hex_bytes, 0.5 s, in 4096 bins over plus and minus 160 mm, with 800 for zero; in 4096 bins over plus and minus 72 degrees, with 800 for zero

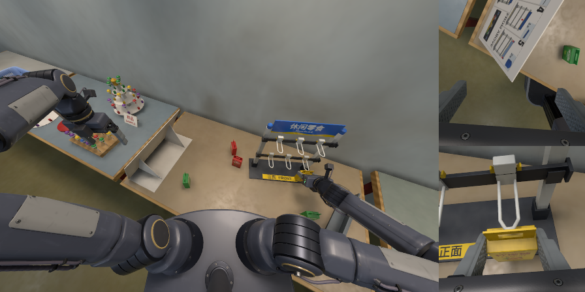R 447 701 321, 7 71 70, 99 0 -11, 55. L -411 428 327, 0 100 0, 100 0 0, 110. Base. Head 0 54. Camera 830, 0 81 58, 100 0 0

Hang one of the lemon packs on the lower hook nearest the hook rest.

9017F894180480E802857800800800800800800000800800800800800
